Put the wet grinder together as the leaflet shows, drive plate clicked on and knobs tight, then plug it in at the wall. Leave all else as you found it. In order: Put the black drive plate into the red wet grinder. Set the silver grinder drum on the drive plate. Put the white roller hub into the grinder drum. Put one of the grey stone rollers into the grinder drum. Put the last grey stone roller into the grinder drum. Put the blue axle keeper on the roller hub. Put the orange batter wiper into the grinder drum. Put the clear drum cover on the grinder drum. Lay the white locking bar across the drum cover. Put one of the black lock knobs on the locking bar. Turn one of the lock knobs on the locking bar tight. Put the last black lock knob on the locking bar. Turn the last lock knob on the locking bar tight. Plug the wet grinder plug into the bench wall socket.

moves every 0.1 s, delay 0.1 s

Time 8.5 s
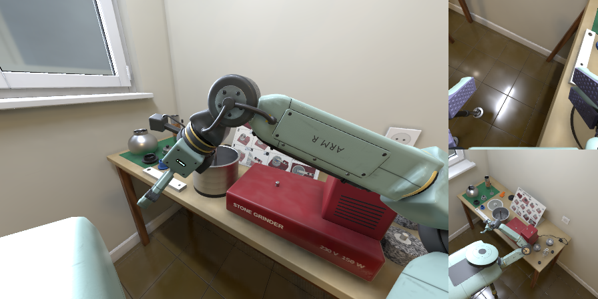C524 R464548321434572520515487598120e581541279 E544524

hold
R500499500
R500495500e500495500
R500489500e500489500
R500484500e500483500
R500480500e500480500
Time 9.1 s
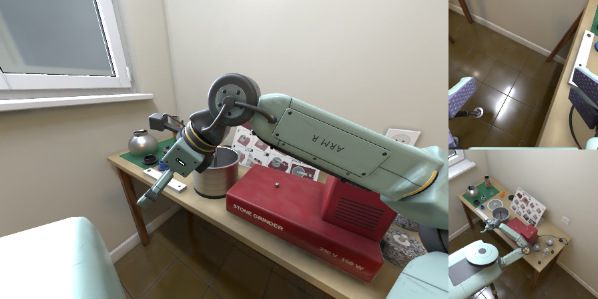C524 R464547321434572520515487598120e581541279 E544524

R500476500e499478500
R500475500e499478500
R500477500e499478500
R500481500e500480500
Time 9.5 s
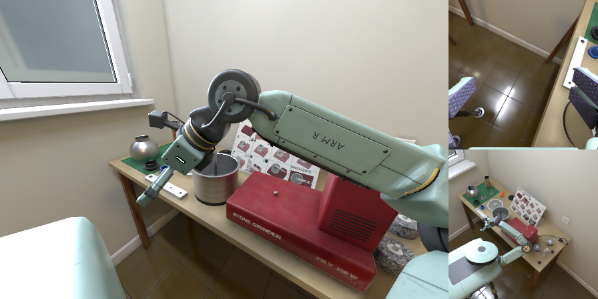C524 R464546321434572520515487598120e580539279 E544524

R500480500e500480500
R500479500e500480500
R500480500e500480500
R500480500e500480500
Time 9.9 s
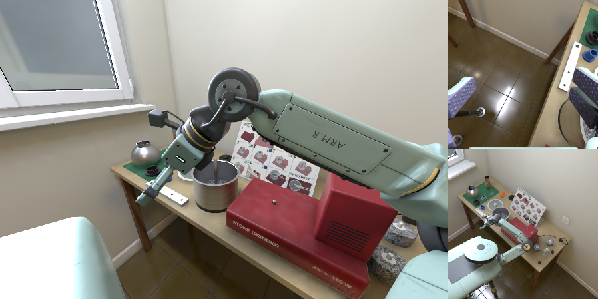C524 R464546321434572520515487598120e580539279 E544524

R500481500e500480500
R500479500e500479500
R500480500e500480500
R500480500e500480500
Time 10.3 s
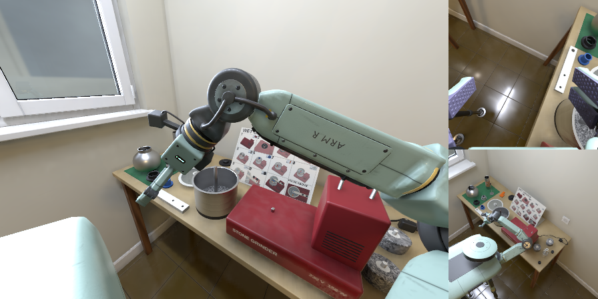C524 R464546321434572520515487598120e580539279 E544524

R500481500e500480500
R500481500e500481500
R500481500e500481500
R500480500e500481500
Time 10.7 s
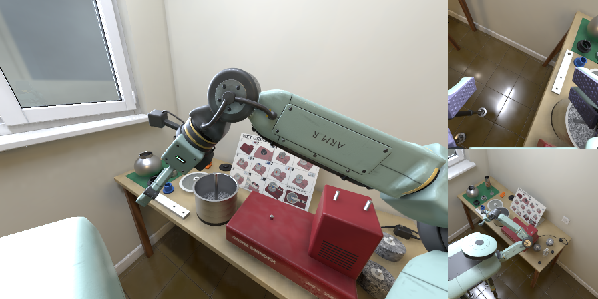C524 R464546321434572520515487598120e580539279 E544524

R500481500e500481500
R500482500e500481500
R500482500e500481500
R500483500e501482500
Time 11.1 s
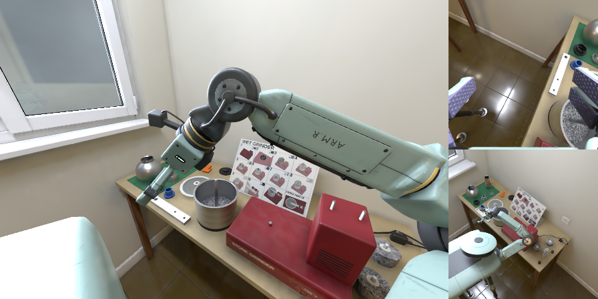C524 R464546321434572520515487598120e580540279 E544524

R500488500e502484500
R500493500e502491500
R500498500
hold
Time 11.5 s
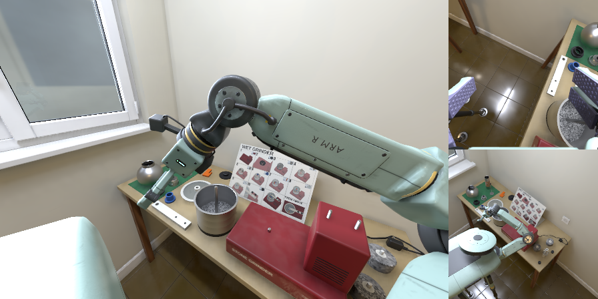C524 R464548321434572520515487598120e581541279 E544524

hold
R500499500
hold
E493504
E471519
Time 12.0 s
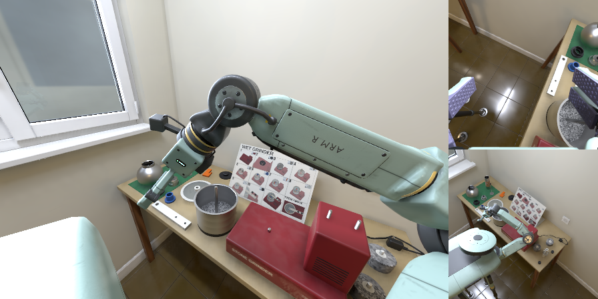C524 R463548321434572519514487598120e581541280 E544524

E439540
E408560
E391571
E394569
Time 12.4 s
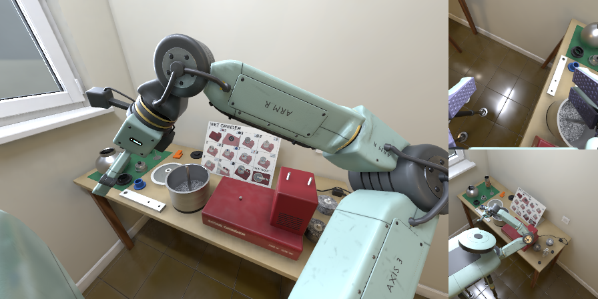C536 R435543306431572497482487597120e559536305 E525536

E417554
E450532
hold
hold
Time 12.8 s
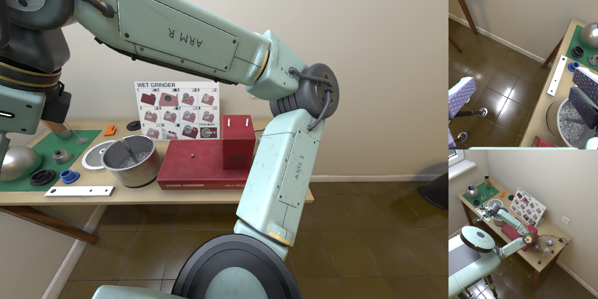C547 R416539287435572478455487588120e536533321 E508547

hold
hold
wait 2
R513495494e502510505
R527490488e509515504
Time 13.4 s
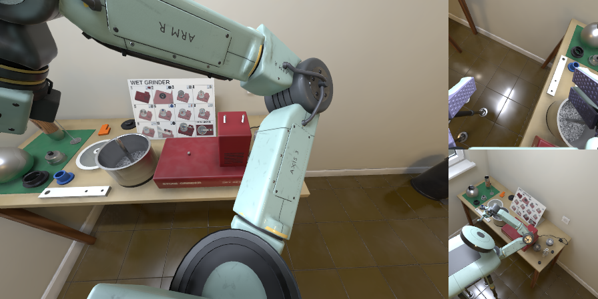C547 R416539286435572477455487588120e535534322 E508547

R536487485e517511498
R537486484
R533488485
R525492488
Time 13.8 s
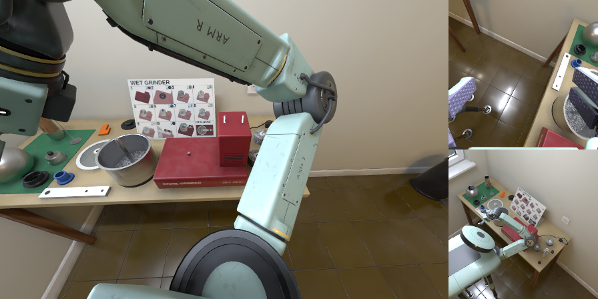C547 R431534280434572478455486588120e544538320 E508547

R514495493
hold
hold
hold
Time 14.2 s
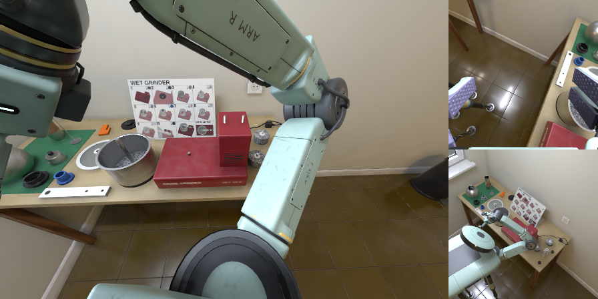C547 R436532277435572477455487588120e545539319 E508547

hold
B500501500
B500504500
B500507500
B500510501
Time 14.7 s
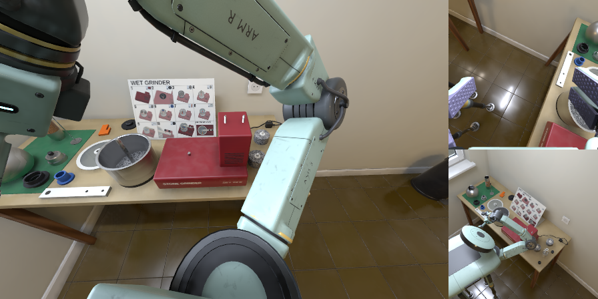C547 R436532277435572477455487588120e545539319 E508547

B500512501
B500515501
B500517501
B501520501
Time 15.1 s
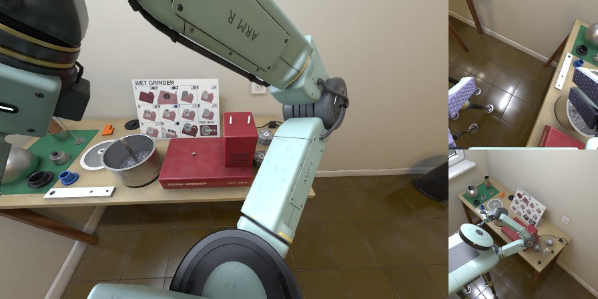C547 R436532277435572477455487588120e545539319 E508547

B501522501
B500524502
B500527502
B500529502
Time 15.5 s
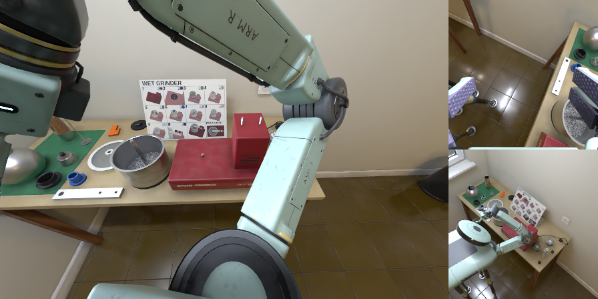C547 R436532277435572477455487588120e543539320 E508547

B500531502
B500532502
B501535502
B501537502
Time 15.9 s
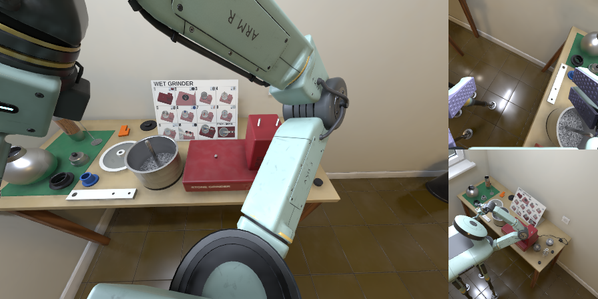C547 R436532277435572477454487588120e545539319 E508547

B501538502
B500540503
B500541503
B500542503
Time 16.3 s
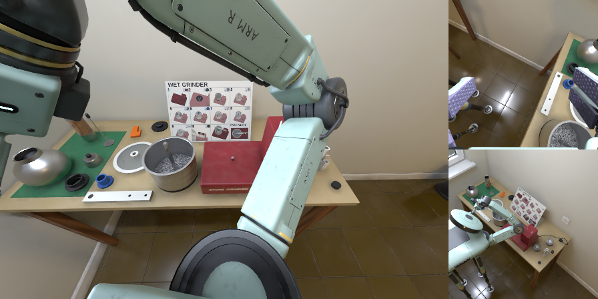C547 R436532277435572477454487588120e543539320 E508547

B501543502
B501543502
B501545503
B500544503
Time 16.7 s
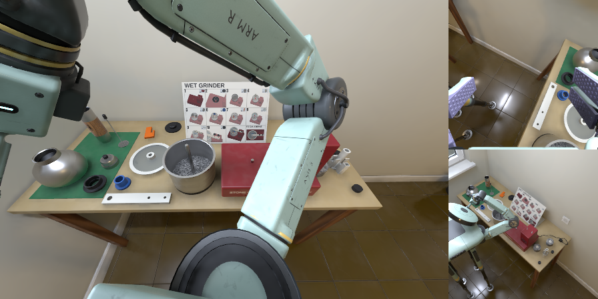C547 R436532277435572477455487588120e545539319 E508547

B500545503
B500546503
B501545503
B501545503
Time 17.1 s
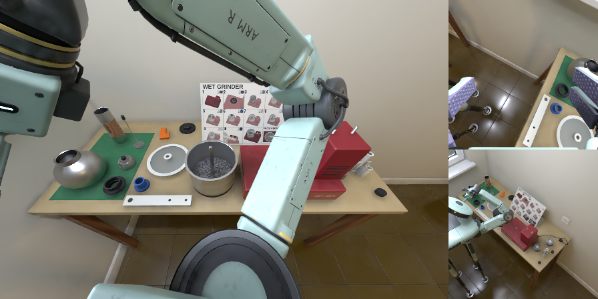C547 R436532277435572477454487588120e545539319 E508547

B501546503
B500545503
R500500500 B500544502
B500543502
